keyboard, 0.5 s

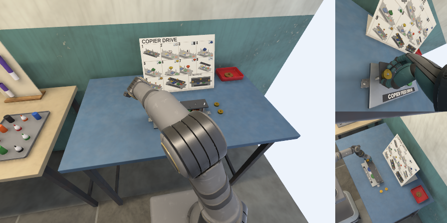R -53 498 495, 0 100 -1, 50 1 87, 31, tips 13 18 105, 20 61 105, 5 61 105. Base. Head -9 47. Camera 573, 0 73 69, 100 0 0

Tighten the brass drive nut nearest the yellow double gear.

> r1 w2 q47
